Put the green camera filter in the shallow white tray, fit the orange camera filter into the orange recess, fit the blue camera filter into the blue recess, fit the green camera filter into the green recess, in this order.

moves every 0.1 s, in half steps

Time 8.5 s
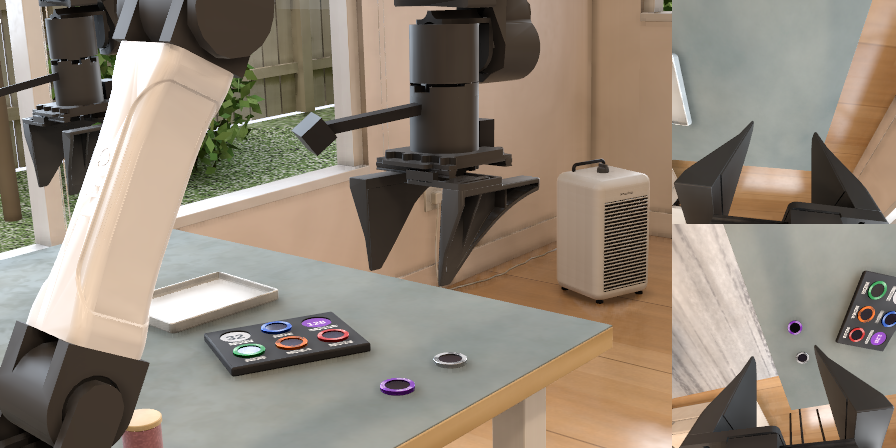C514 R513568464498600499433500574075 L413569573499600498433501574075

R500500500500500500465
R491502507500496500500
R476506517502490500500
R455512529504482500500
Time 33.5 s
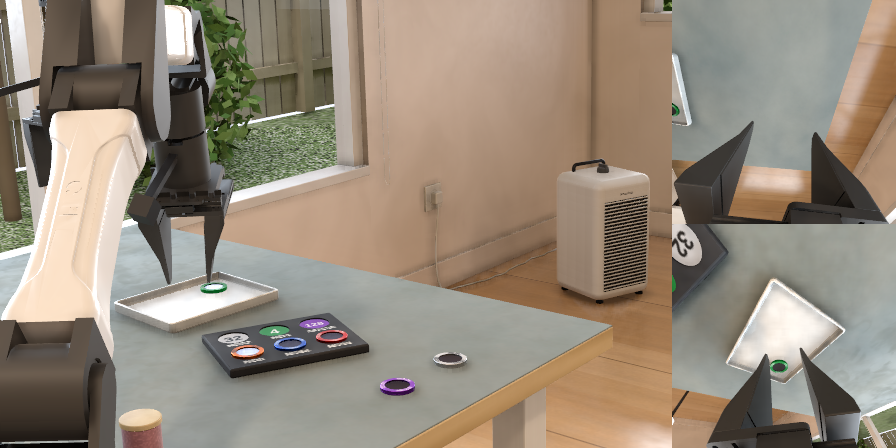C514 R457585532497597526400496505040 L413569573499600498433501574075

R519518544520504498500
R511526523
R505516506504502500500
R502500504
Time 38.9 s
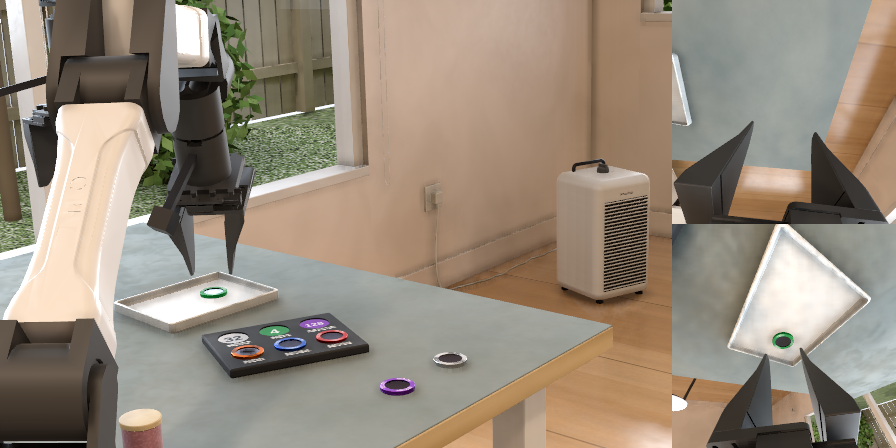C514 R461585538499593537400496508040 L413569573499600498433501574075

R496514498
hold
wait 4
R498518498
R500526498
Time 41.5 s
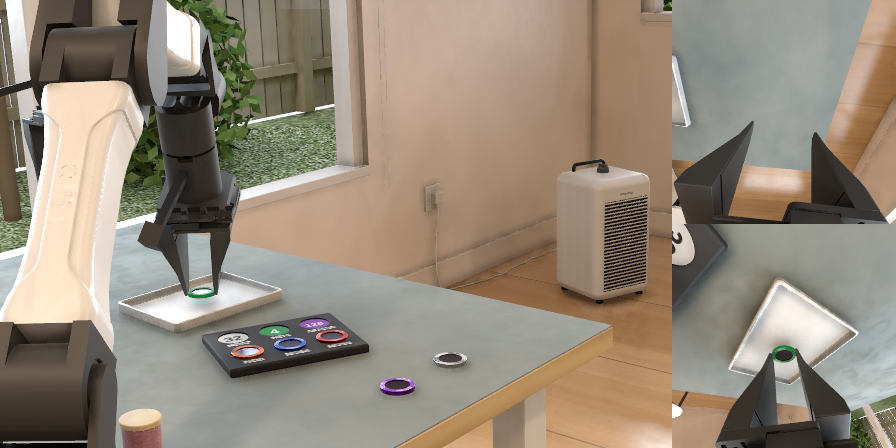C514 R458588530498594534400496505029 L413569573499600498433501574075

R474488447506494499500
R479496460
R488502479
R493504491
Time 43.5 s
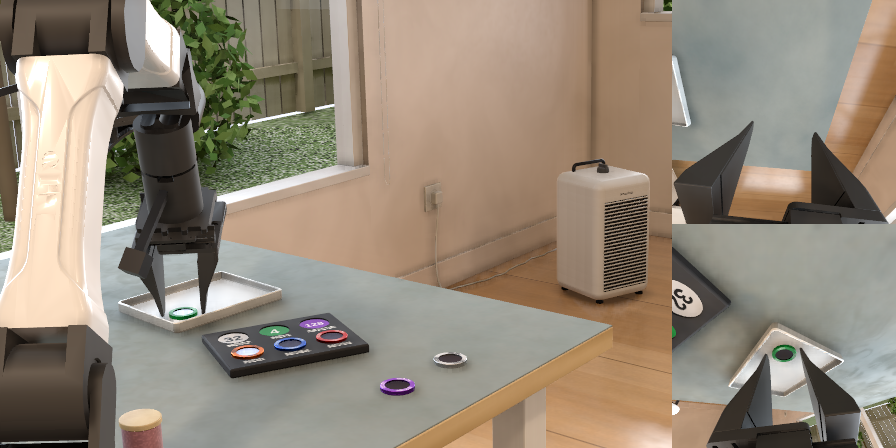C514 R454591522497593536400496503040 L413569573499600498433501574075

R498478498498500500500
R498474498488500501500
R498476504480500500500
R497484508474500501500
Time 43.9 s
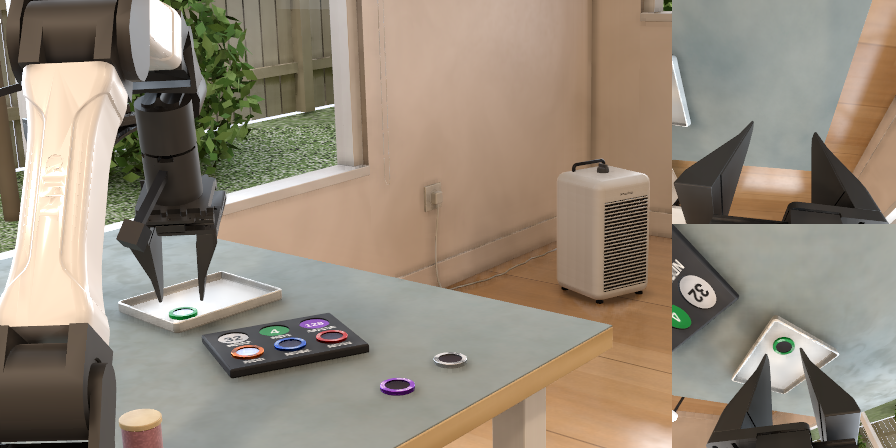C514 R454587521497596527400496503040 L413569573499600498433501574075

R500496502470500501500
R500506496472500499500
R497512494474500499500
R499512494
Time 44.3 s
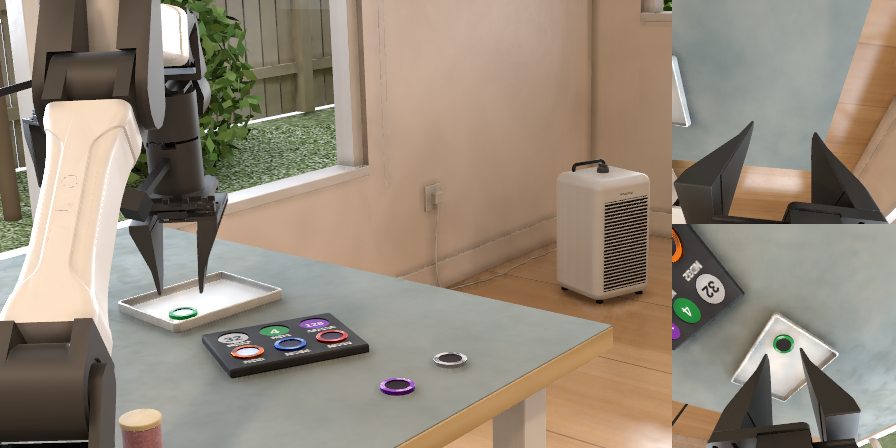C514 R454586521496599511400496503040 L413569573499600498433501574075

R500514498
hold
hold
R500518496
R500524496
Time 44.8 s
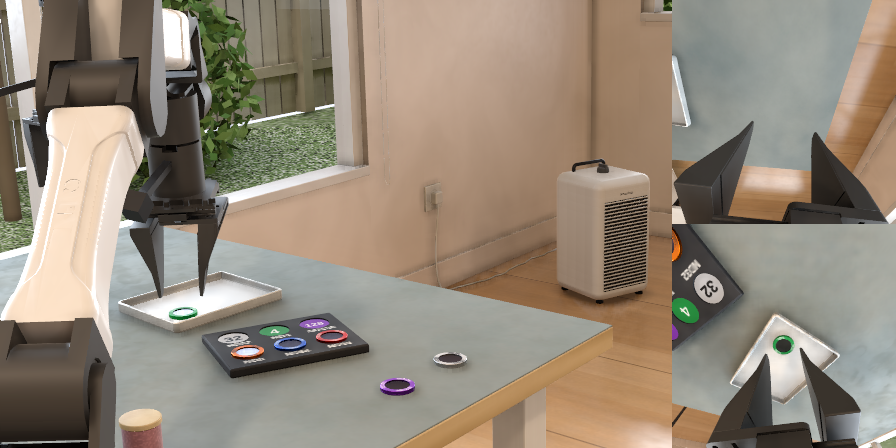C514 R454587521496599511400496503040 L413569573499600498433501574075

R499526494
R500522496
hold
R500510498498500500500
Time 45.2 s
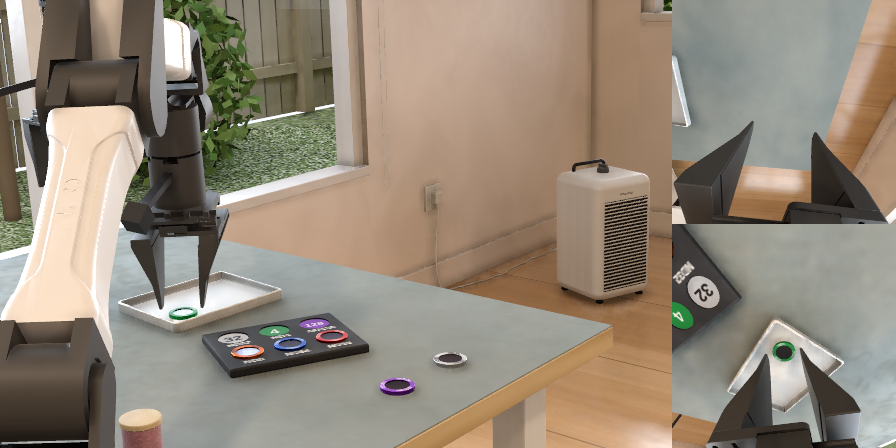C514 R454590521496599510400496503040 L413569573499600498433501574075

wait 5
R500512498
R500514498
R500516498
R500516498
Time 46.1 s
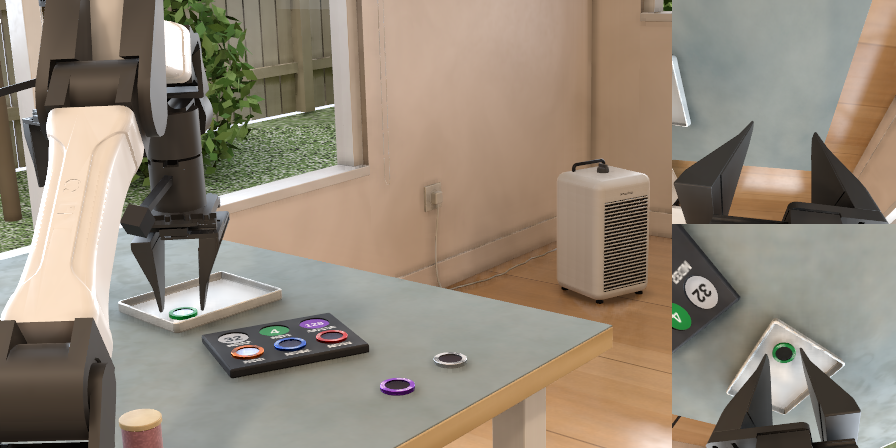C514 R454591521496599510400496503040 L413569573499600498433501574075

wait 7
R500512500
hold
hold
hold
hold
hold
hold
R500512500
hold
hold
R500514498
hold
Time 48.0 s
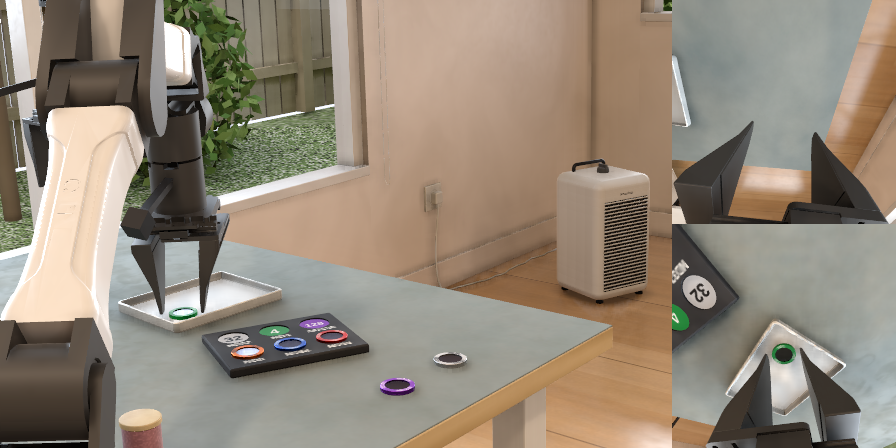C514 R454591521496599510400496503040 L413569573499600498433501574075

hold
hold
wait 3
R500510498498500500486
hold
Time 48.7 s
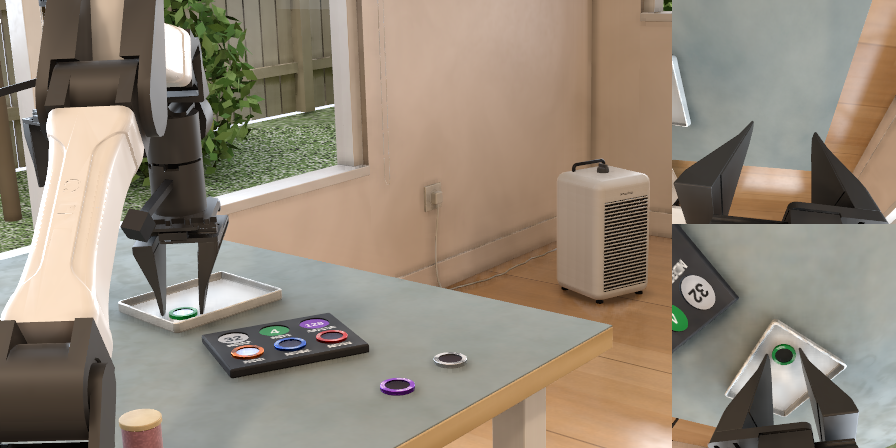C514 R454592521496599510400496504029 L413569573499600498433501574075

hold
R500510498498500500495
R500510498498500500495
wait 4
R500484500
R504458498
R521450488500508500500
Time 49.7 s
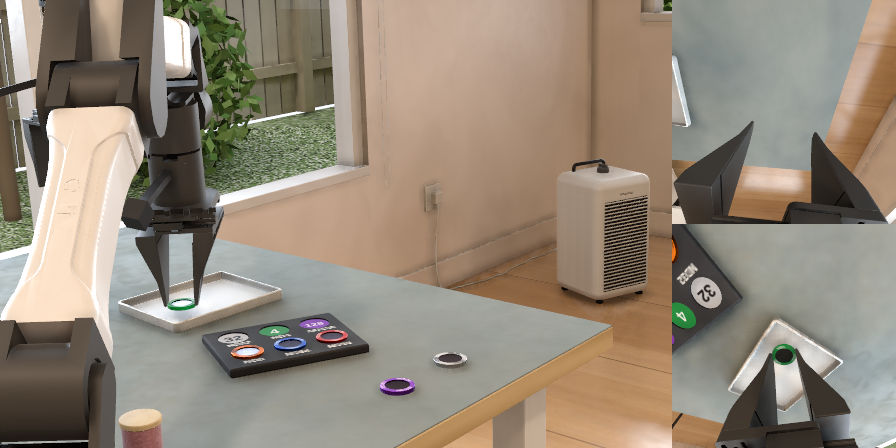C514 R455587521496599510400496504029 L413569573499600498433501574075

R543464469498516500500
R569472452498522500500
R584472444502522500500
R586478444506522499500
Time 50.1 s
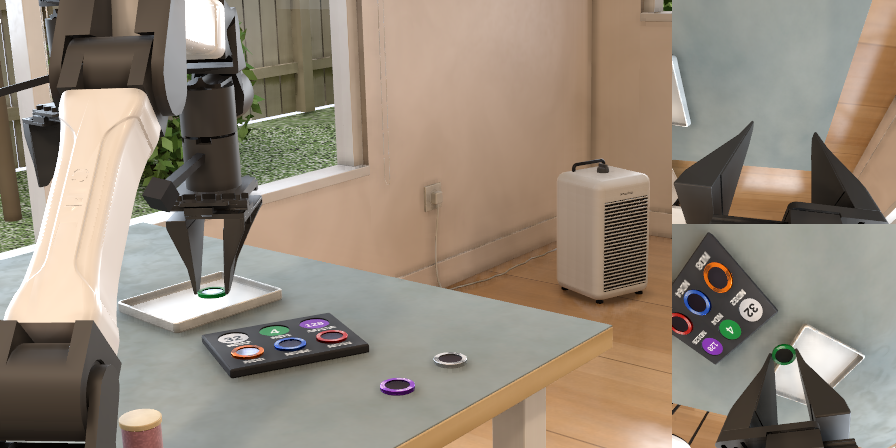C514 R466584512497600507401496516029 L413569573499600498433501574075

R579488447506522499500
R562504457504518500500
R545516469502516500500
R526520481
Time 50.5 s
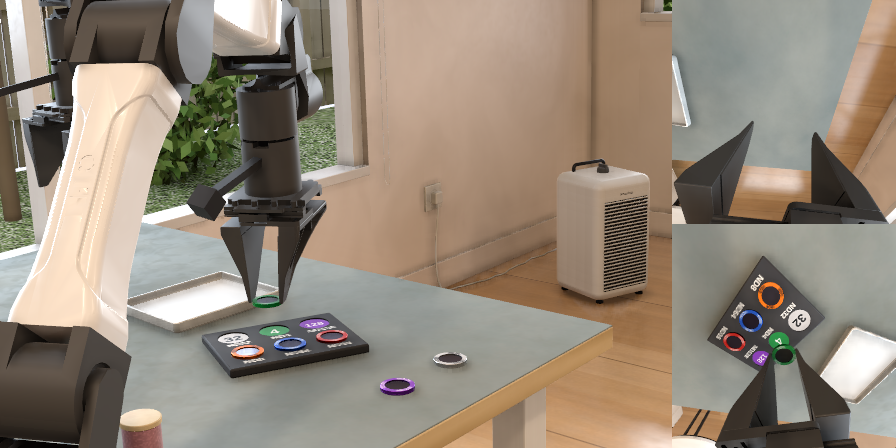C514 R479585504499600509404496529029 L413569573499600498433501574075

R511514491
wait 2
R500490502
hold
R500492502
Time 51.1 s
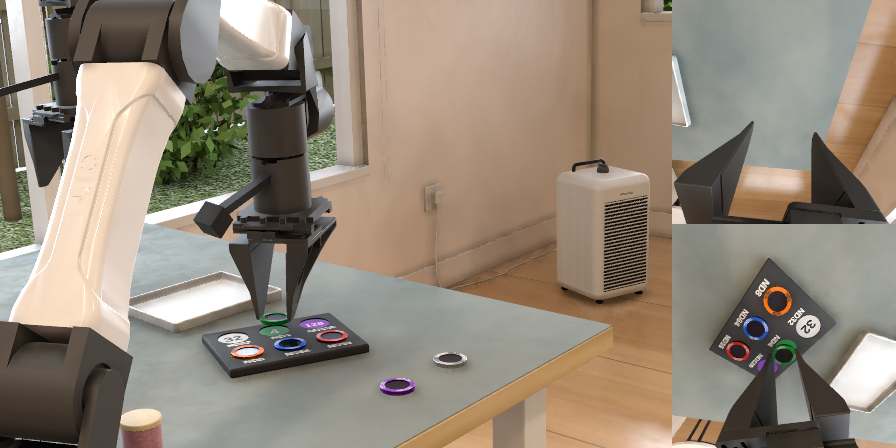C514 R481588502499600508405496531029 L413569573499600498433501574075

R498494502506504499500
R498498504506508499500
R496500504506508499500
R498500502
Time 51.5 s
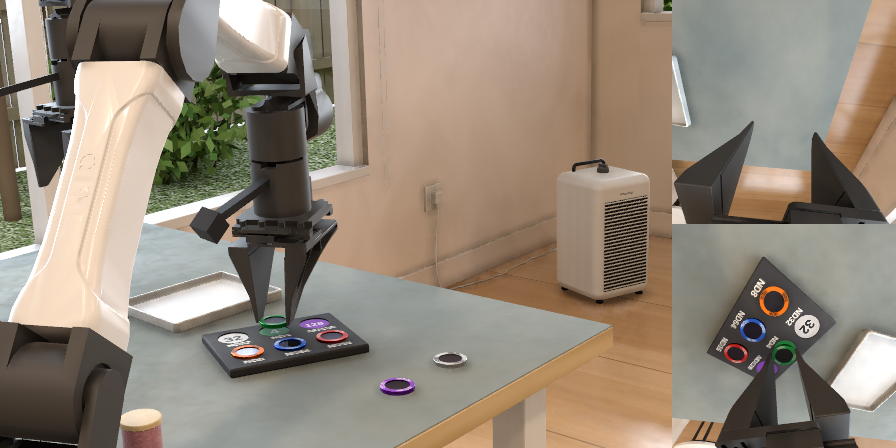C514 R480589503499600510406496534029 L413569573499600498433501574075

R500498500504504500500
hold
R498492502
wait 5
R498496502502504500500
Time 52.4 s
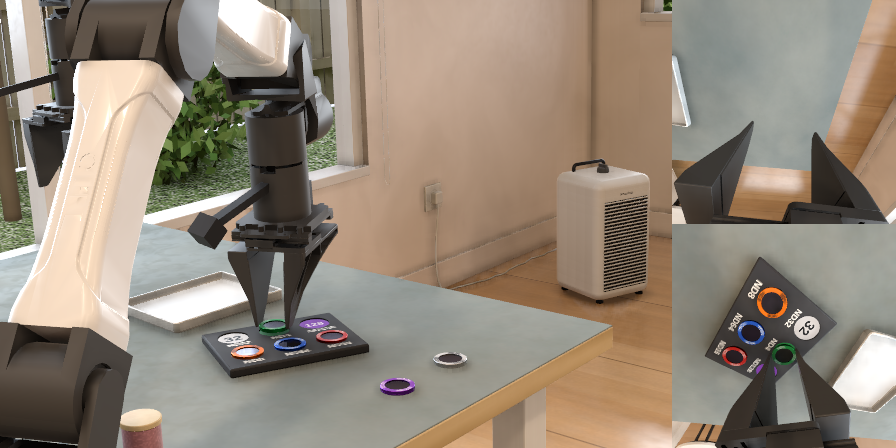C514 R480590503499599510406496535029 L413569573499600498433501574075

R498502502502506502500
R500508502
R498512500502502500500
R498510498
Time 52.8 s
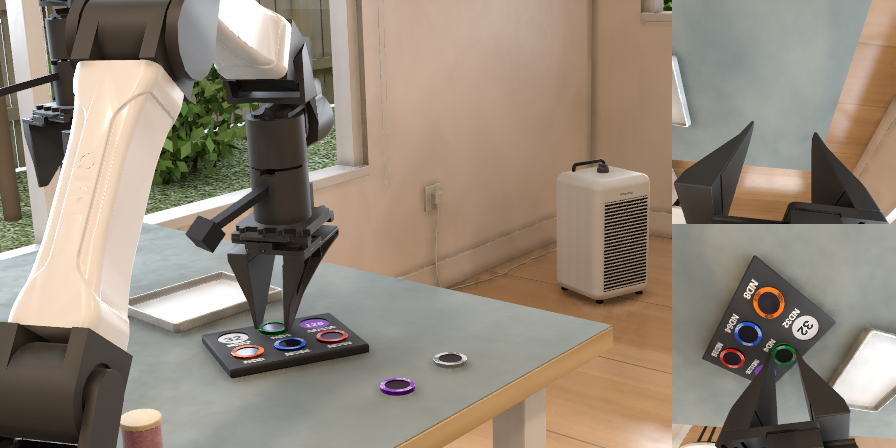C514 R480591503499599511407495537029 L413569573499600498433501574075

hold
hold
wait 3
R500486498
R498468498
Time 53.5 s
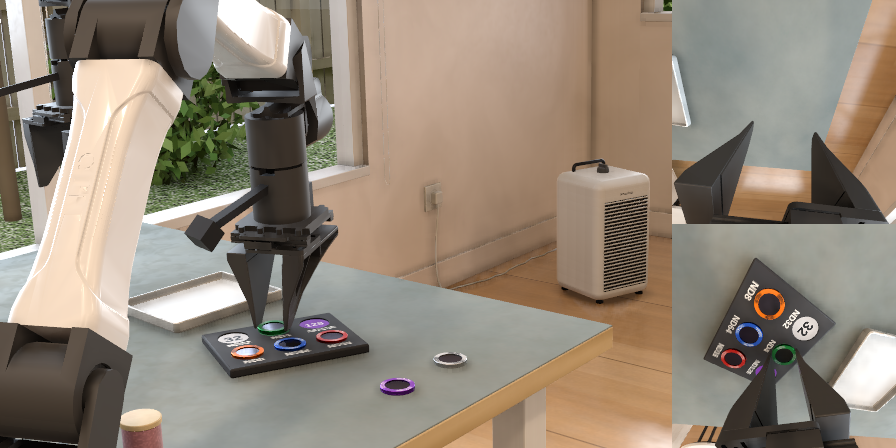C514 R480590502499599510407495537029 L413569573499600498433501574075

R498468500502500500500
R504480504504498500500
R503494506
R501506506
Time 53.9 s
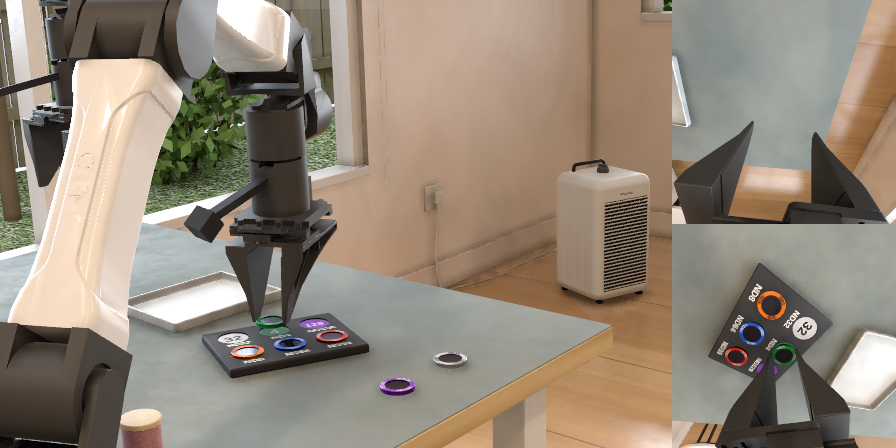C514 R480589502499600510407495536029 L413569573499600498433501574075

R500510504
R502512498
hold
hold
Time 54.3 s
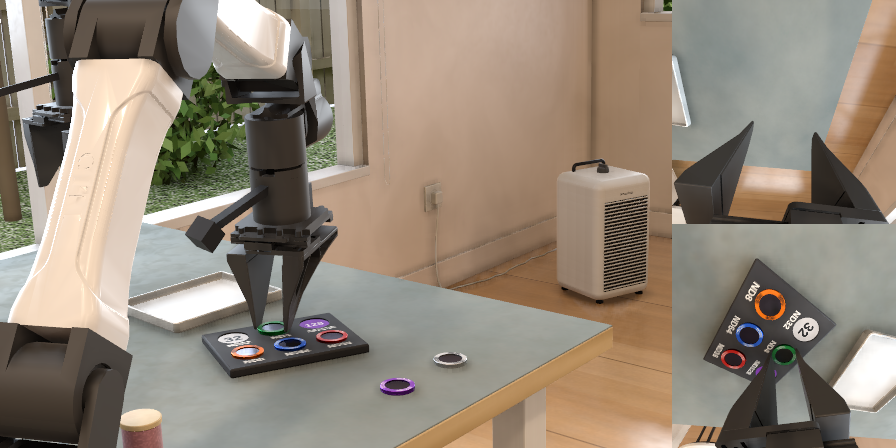C514 R480591503499599511407495536029 L413569573499600498433501574075

hold
hold
hold
hold
hold
R502502498
R502506500
R500510500
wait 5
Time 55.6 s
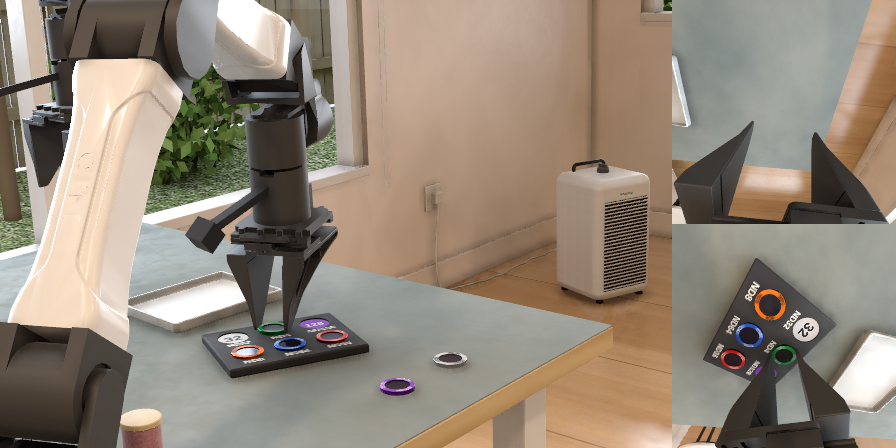C514 R480591503499599511407495536029 L413569573499600498433501574075

R502486498
R502466496
R502464500502498500500
R505474507506496497500
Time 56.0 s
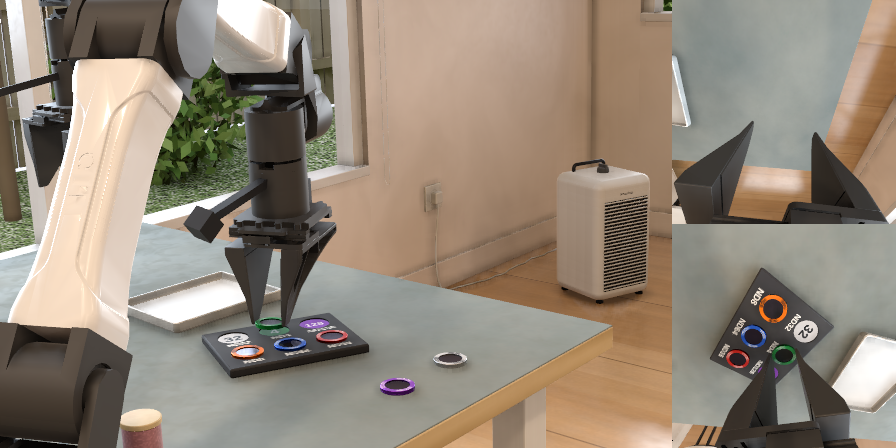C514 R480589501498600508407495536029 L413569573499600498433501574075

R505492509
R505504509
R503508506
R502506502
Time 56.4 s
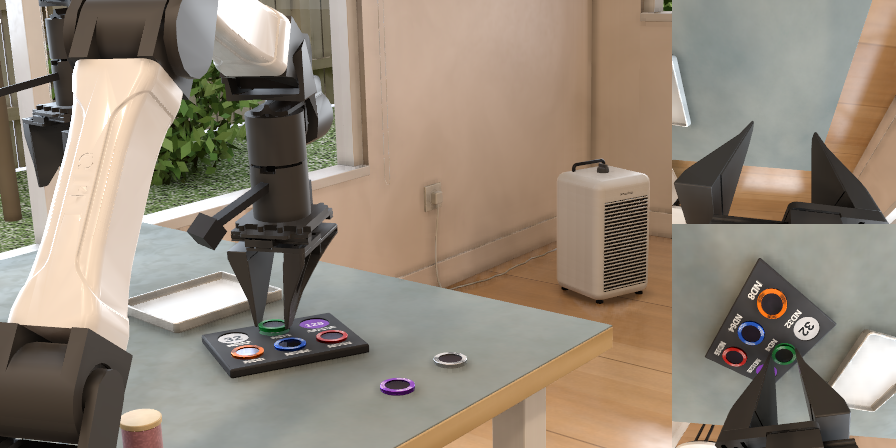C514 R480590502499599511406495535029 L413569573499600498433501574075

R502504500
hold
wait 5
R500502498500502500500
R500504498500504500500
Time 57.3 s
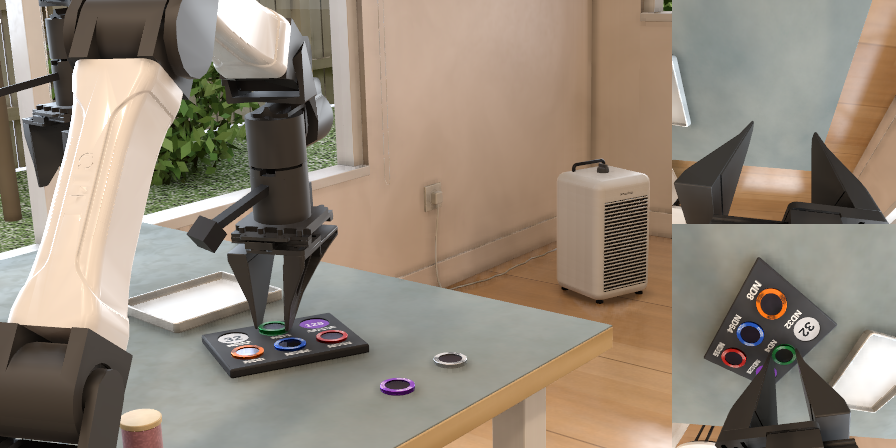C514 R480591502499599511407495536029 L413569573499600498433501574075

R498508500
R498508500
R502508500
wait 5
R500486498
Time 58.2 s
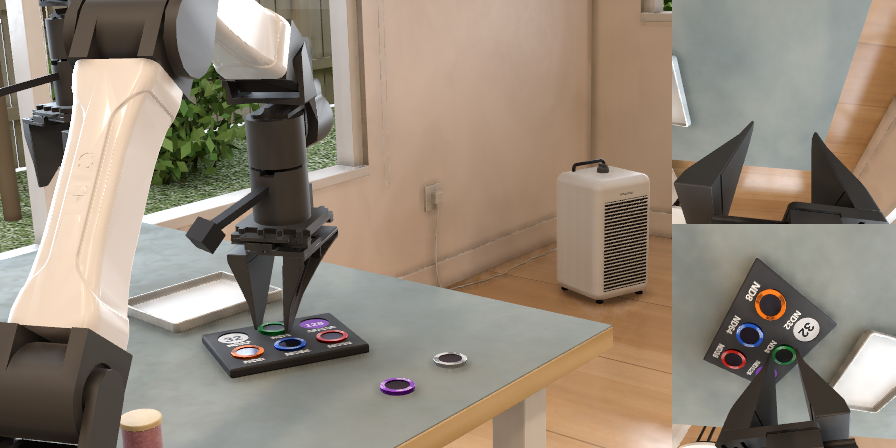C514 R480591503499599511407495536029 L413569573499600498433501574075

R500468498
R500466500502500500500
R503476508
R503492510
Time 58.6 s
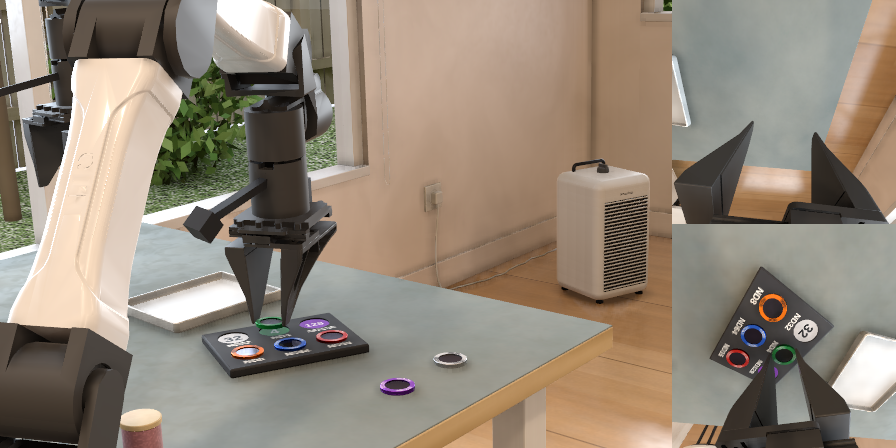C514 R480589501498600509407495536029 L413569573499600498433501574075

R503502510
R503508508
R498510502
R498506498
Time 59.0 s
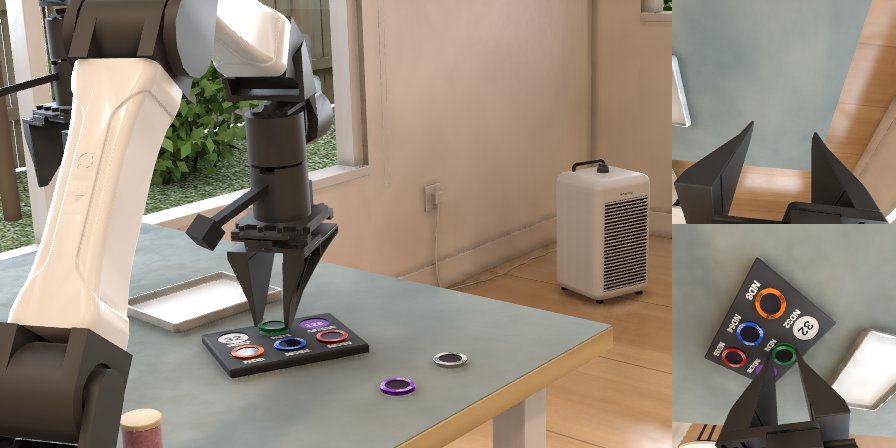C514 R480590503499599511407495536029 L413569573499600498433501574075

R500502498500500500500
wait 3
R500500498
hold
hold
R500502500
R500504500
R500508500
R502510500
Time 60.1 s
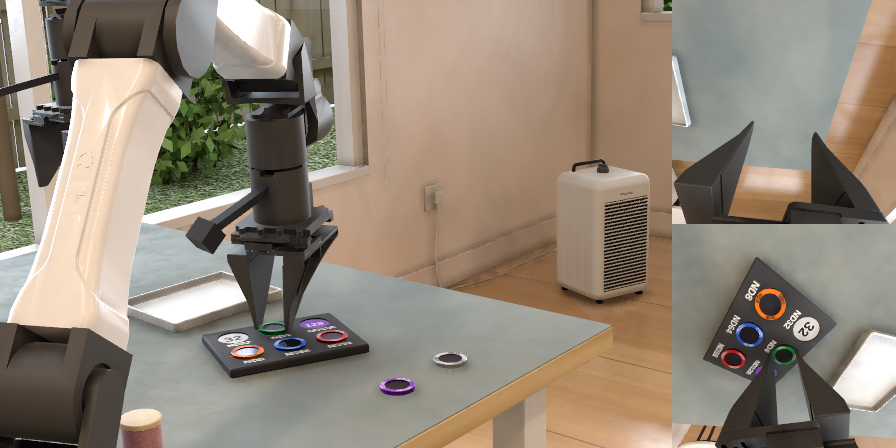C514 R480591503499599511407495536029 L413569573499600498433501574075

hold
hold
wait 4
R500508498498498500511
hold
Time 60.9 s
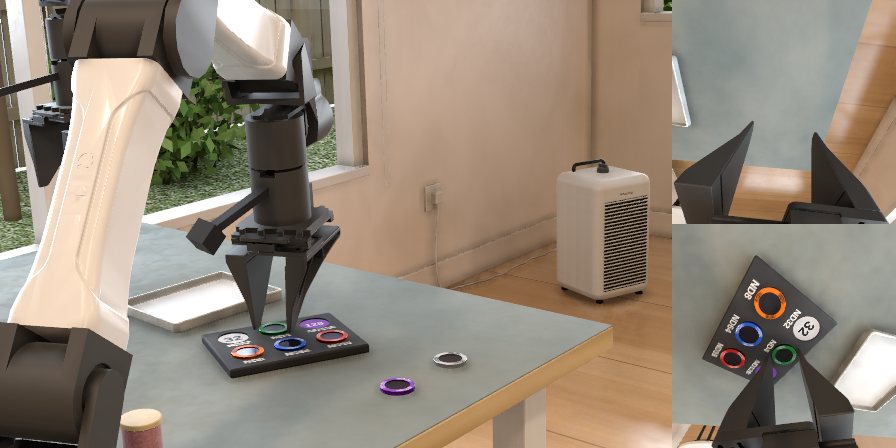C514 R480591503499599512407495536040 L413569573499600498433501574075

hold
hold
R500498498
R502482500
R502460504500500500515
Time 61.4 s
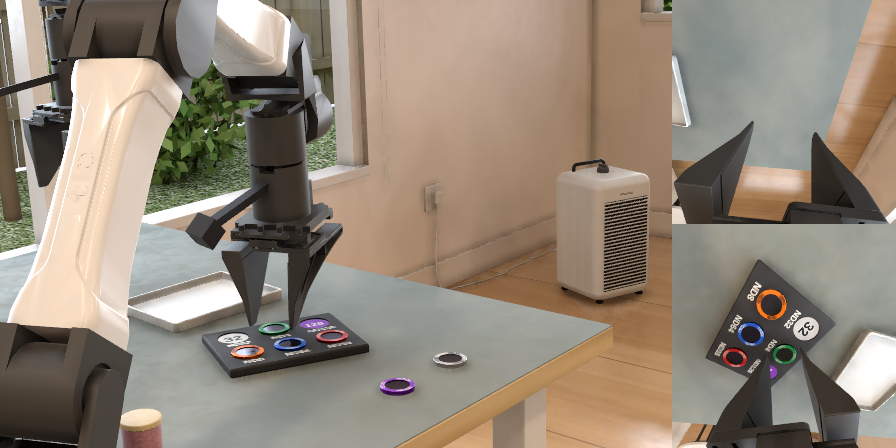C514 R480589502499599511407495536040 L413569573499600498433501574075

R501440510
R505428511502500500535
R508424513
R503436512
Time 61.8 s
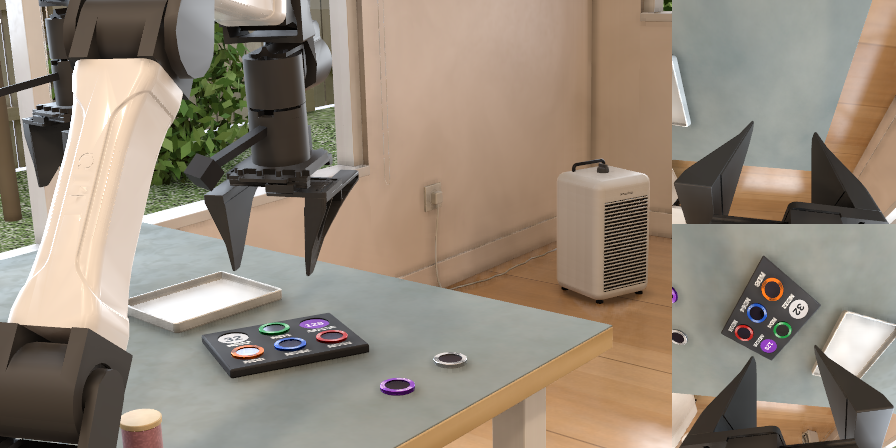C514 R481575505500599513407495536075 L413569573499600498433501574075

R501458506
R500480502
hold
R500502500
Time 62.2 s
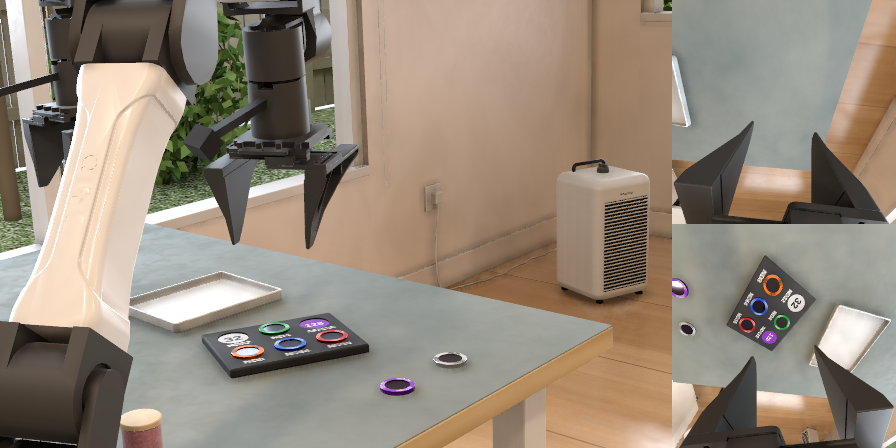C514 R481570505500599512407495536075 L413569573499600498433501574075

R500502500
hold
hold
hold
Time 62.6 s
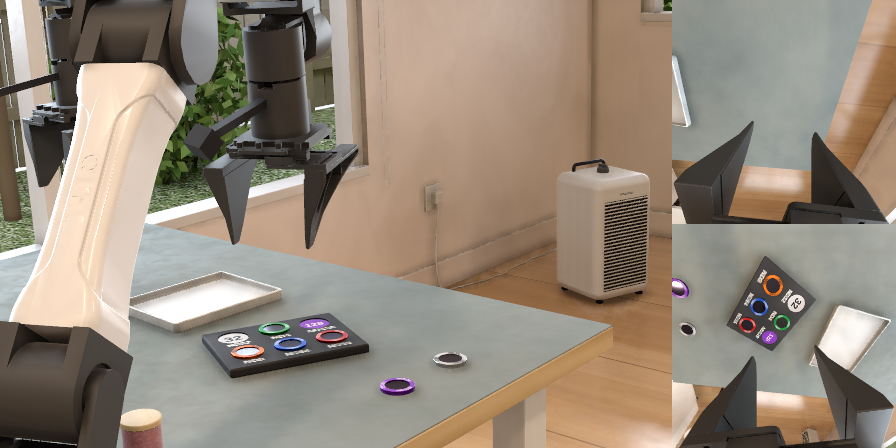C514 R481570505500599512407495536075 L413569573499600498433501574075

hold
hold
hold
hold
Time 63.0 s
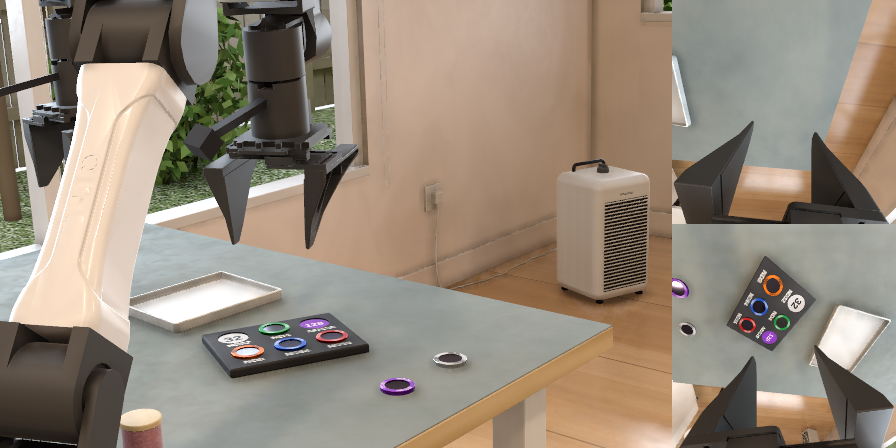C514 R481570505500599512407495536075 L413569573499600498433501574075

done
